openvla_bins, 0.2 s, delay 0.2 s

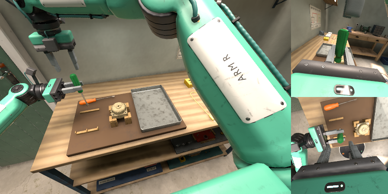R -301 -115 460, -1 73 68, 97 -17 19, 55. L -293 -49 529, 97 -19 18, 26 66 -71, 24. Base. Camera 582, 0 -73 -68

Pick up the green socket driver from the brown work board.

129 128 128 128 128 128 127 129 128 128 128 128 128 0 128 128 128
